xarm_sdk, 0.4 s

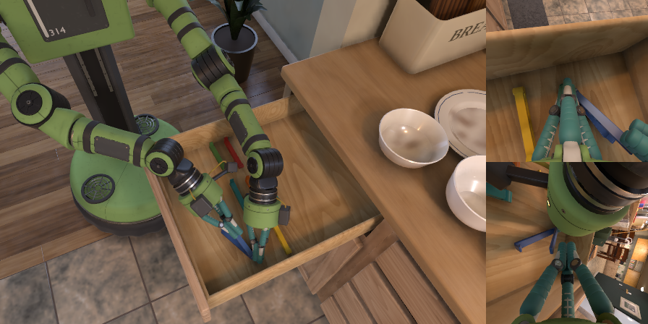R 700 168 84, 69 40 -61, 28 63 73, 2. L 757 204 16, 60 -30 -74, 12 -88 46, 2. Camera 956 23 843, -46 27 -85, 43 90 5
right.set_servo_cartesian([699.6, 167.8, 84.4, 129.9, 19.0, 135.1])
right.set_gripper_position(16)
left.set_servo_cartesian([756.8, 203.6, 16.0, 148.3, -29.5, 24.6])
left.set_gripper_position(16)

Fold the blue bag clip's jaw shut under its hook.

right.set_servo_cartesian([696.7, 166.4, 84.6, 129.9, 19.0, 135.1])
right.set_gripper_position(1)
left.set_servo_cartesian([754.1, 201.8, 23.0, 148.3, -29.4, 24.6])
left.set_gripper_position(0)
